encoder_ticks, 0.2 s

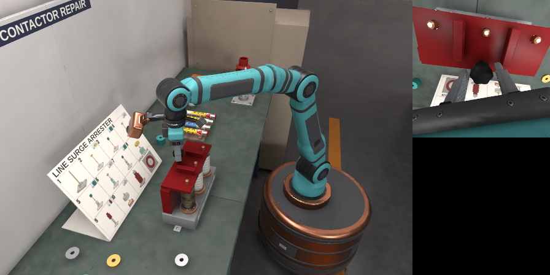R joints -30 18 65 0 97 27, 729 388 212, 0 1 -100, -6 100 1, 48. Camera 642 1196 878, -1 -80 -60, -100 2 -1
1706,2256,2786,2052,3148,2353,48

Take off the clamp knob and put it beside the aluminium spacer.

1705,2257,2784,2048,3151,2724,48
